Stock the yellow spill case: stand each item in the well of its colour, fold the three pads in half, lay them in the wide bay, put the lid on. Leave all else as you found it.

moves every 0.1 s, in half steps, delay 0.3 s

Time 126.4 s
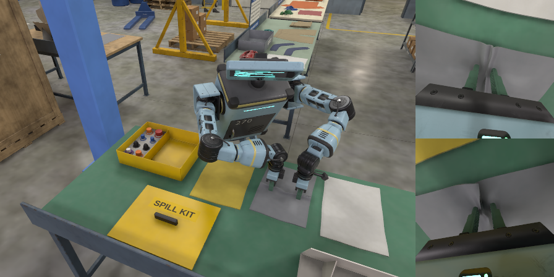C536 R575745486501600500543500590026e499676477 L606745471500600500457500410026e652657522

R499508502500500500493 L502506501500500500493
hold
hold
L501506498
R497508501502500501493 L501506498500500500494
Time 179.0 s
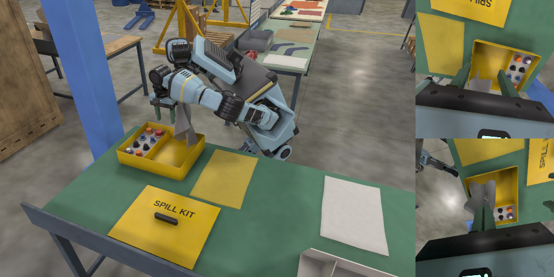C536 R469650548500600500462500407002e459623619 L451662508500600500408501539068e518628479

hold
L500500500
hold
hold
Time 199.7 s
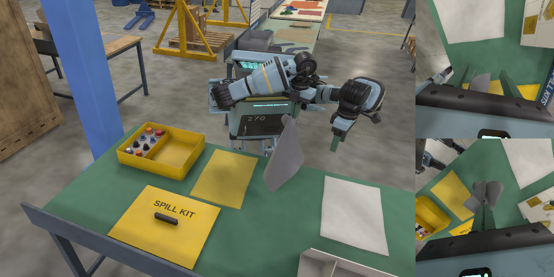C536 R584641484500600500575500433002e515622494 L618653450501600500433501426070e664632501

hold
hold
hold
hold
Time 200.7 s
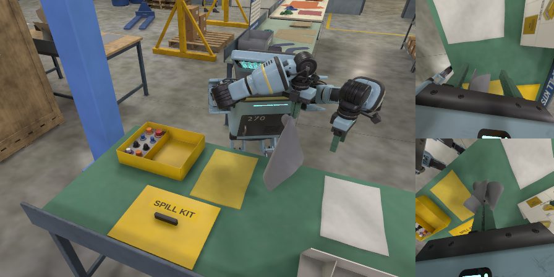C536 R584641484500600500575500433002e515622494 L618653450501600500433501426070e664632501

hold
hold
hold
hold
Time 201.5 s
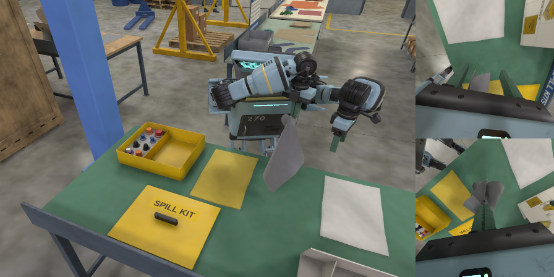C536 R584641484500600500575500433002e515622494 L618653450501600500433501426070e664632501

R499500497499494502500e497490505 L511502497500496500500e508494507
R499500495499490502500e496486507 L516504493500494500500e510490511
R497498493499486502500 L520506494500490500500e513490510
R495498492499482502500e493486508 L526508492500488500500e514490511
R494498491499480502500e490478513 L530508490500488500497e518488513
R492498490499476502500e490478513 L533508487499486502500e519486514
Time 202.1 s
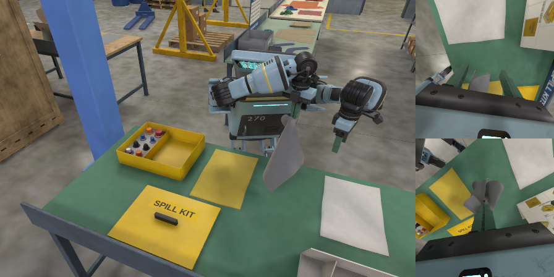C536 R583641483499600499577500436002e515621495 L620654450501600500435501424070e665631502

R491500488498472503500e493482512 L538512488499484502500e521488515
R492498486496468502500e495482511 L541510487500482500500e518486516
R490498485497466505500e495484511 L538510488500482500500e515488514
R490500482497464505500e499492506 L532510489500484500500e513496510
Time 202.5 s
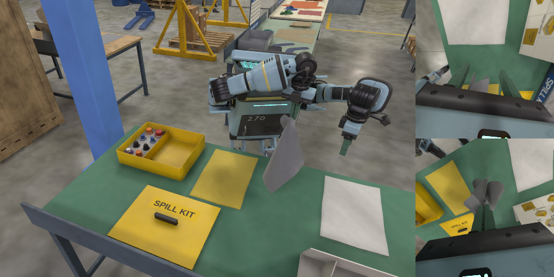C536 R582641481498600499584501446002e514617497 L625655448501600500441501419067e669629504

R490500482497462505500 L530510490500488500497
R490500482497462505500e498502499 L527508491500490500497
R490498482497462505500e496490507 L521506492500490500500
R490498482497462505500e496490507 L515504495
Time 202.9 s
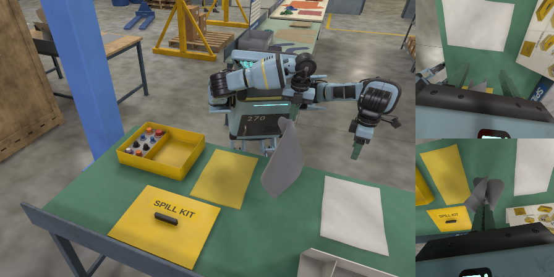C536 R580641478495600495596503472002e513614499 L634658445500600500454500411067e672627507

R490498482497462505500e495500501 L511504497500496500500
R488498481497462505500e493506496
R489500479497460505500e493508496
R489500479497460505500e493506496
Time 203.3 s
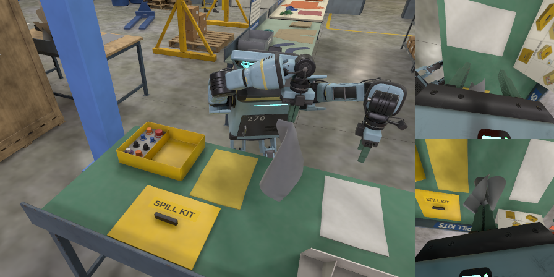C536 R578641474493599492600507497002e512613500 L639659444500600501459500409064e674628507

R489500479497462505500
R491498480497462505500e493500500
R490500482497462505500e491492506
R488498481498462508500e493490508
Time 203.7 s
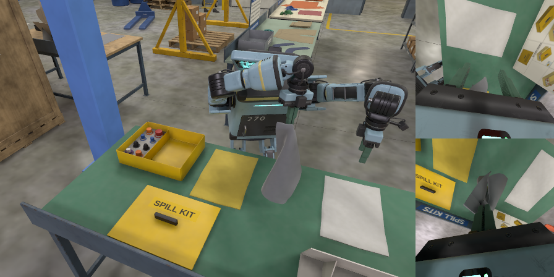C536 R576641469492599487595511529002e511615499 L640660443500600501460500408064e674628507

R487498483500462512500e501496503
R489500484499464513500
R490502482499464513500
R490500482501464514500
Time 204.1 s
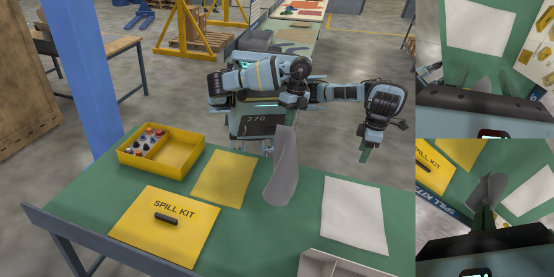C536 R573641465492598483582516554002e510614499 L640660443500600501460500408064e674628507

R489500484501464514500
R489500484499464513500
R488500481499462513500e499490506
R488498481501462514500e499482513
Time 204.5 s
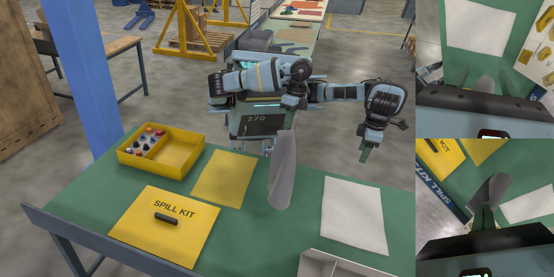C536 R571641461487597481563523574002e511615499 L640660443500600501460500408064e674628507

R488498481499464513500e498490508
R489500479499464513500e497500501
R487500478501464514500e497504498
R488500481501464514500e497502498
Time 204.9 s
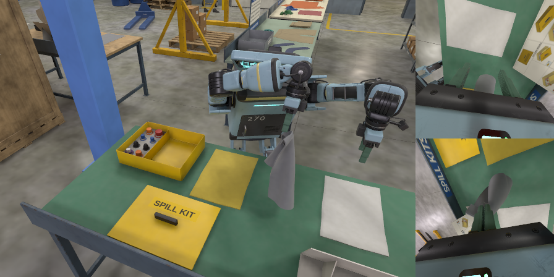C536 R568640457482596476537529588002e511613500 L640660443500600501460500408064e674628507

R488500481499464513500e492502498
R488500481499462513500e491500499
R488500481499462513500
R489500479499464513500
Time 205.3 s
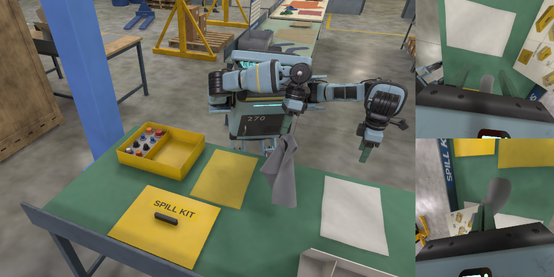C536 R566641453480594471509531595002e510614500 L640660443500600501460500408064e674628507

R491498480502464513500
R491500480501464514500
R489500479499464513500
R489500479499464513500
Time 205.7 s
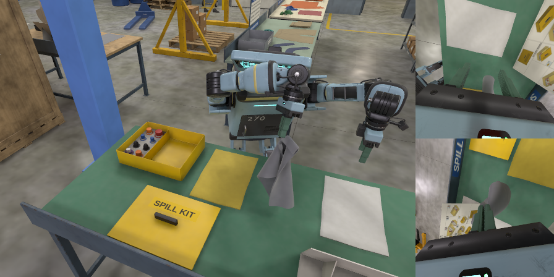C536 R563641449479591465479531593002e508614499 L640660443500600501460500408064e674628507

R491500480501462514500
R491502480501464517500
R489500479501466517500
R486500480502468520500e499496502
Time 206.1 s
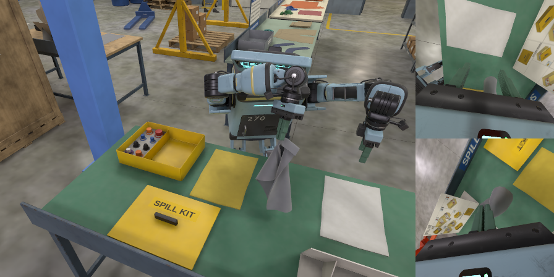C536 R561640444480589460452527583002e506615499 L640660443500600501460500408064e674628507

R486500480503470523500
R488500481503470525500
R488500481503470525500
R488500481504470524500
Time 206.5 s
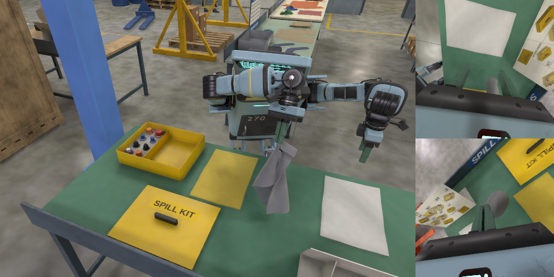C536 R559641440479587456429518568002e505616498 L640660443500600501460500408064e674628507

R486502480504470524500
R487502478503468525500
R489500479503468525500
R489500479504470524500
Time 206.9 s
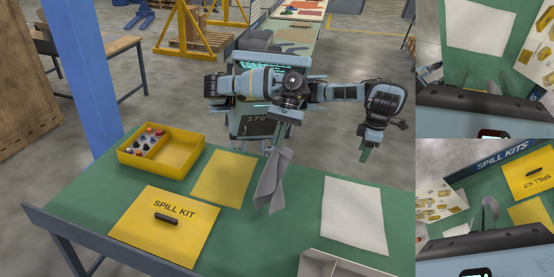C536 R556641436474584453415503553002e506616498 L640660443500600501460500408064e674628507

R489500479503470523500
R489500479503470523500e495494504
R488500481504470524500
R488500481503470525500
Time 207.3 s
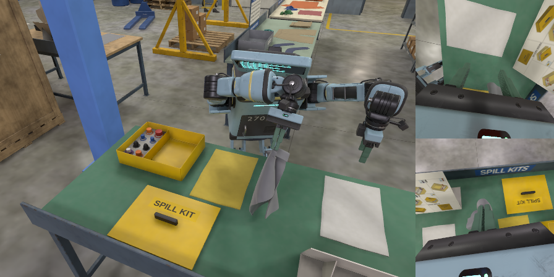C536 R554641432470580449406485532002e506617498 L640660443500600501460500408064e674628507

R489502479503470525500
R487502478504470524500e490510494
R489500479504470524500
R489500479503470523500
